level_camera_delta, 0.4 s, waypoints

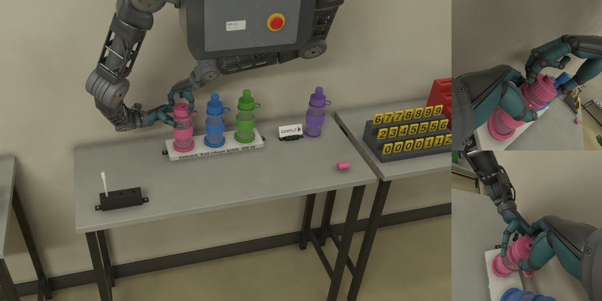R -148 1013 1538, -1 100 1, -88 -1 47, 53, tips 14 15 124, 24 83 126, 7 83 125, -10 43 56. L -151 1067 1542, 94 31 -16, -16 0 -99, 60, tips 15 -9 125, 24 -84 125, 7 -84 125, -10 -42 57. Base. Camera 1213, 1 62 79, 100 -1 0

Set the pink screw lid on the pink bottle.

R499501500501570499485t502517497i499492500m500491499r500500500 L500500500500500501486t503458490i498522497m499521495r500500500 B500500500
